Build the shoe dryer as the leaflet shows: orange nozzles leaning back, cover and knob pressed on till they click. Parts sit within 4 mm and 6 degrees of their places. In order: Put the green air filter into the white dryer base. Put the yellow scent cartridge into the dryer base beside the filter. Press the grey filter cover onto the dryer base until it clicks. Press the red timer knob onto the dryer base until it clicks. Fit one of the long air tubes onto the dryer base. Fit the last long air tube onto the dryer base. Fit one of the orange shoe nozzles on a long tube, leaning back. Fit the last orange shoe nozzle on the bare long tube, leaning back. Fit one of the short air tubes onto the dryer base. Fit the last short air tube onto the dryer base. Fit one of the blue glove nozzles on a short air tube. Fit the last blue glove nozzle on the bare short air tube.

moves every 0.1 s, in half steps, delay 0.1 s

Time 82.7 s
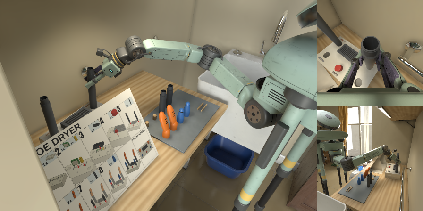C537 R435628453423563491488500599030e564609491

R498500499
R496510499501500498500
R493522499500500497500
R493524499500500497500
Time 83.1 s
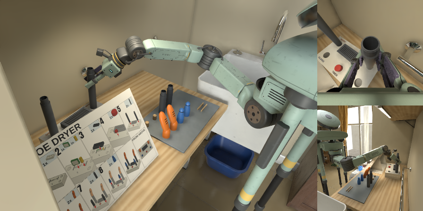C537 R434629453423564491488499599030e563610490

R496518499
R497510500
R499506502499500502517
hold
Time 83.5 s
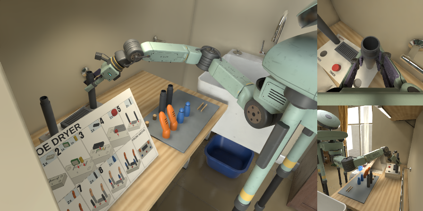C537 R434632453425565491488499599030e562611490

hold
R500500500
hold
hold
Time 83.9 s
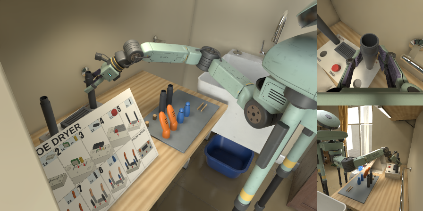C537 R433633453424565491488500599047e562611490

hold
hold
hold
hold
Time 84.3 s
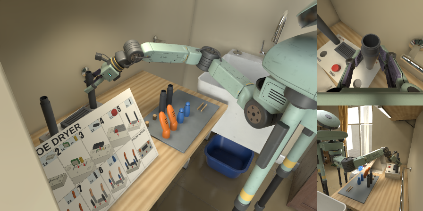C537 R433633453424565491488500599047e562611490

hold
hold
hold
hold
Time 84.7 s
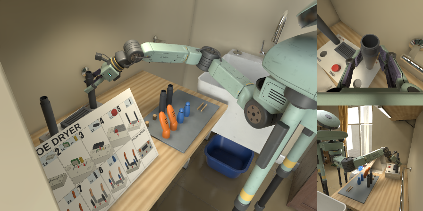C537 R433633453424565491488500599047e562611490

hold
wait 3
R507492501
R519484503
R537468506
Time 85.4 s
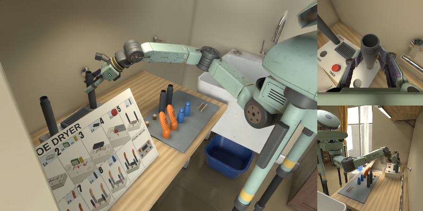C537 R434632453424565491488500599047e564610491

R551456505
R563440507
R566426507
R554414505
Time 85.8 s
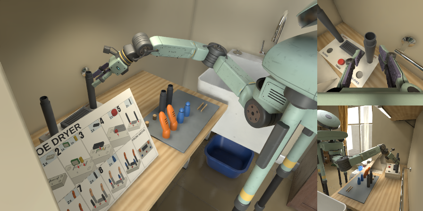C537 R445621454424564491488500599047e574605494

R537408503
R520408501
R507422501
R500442500
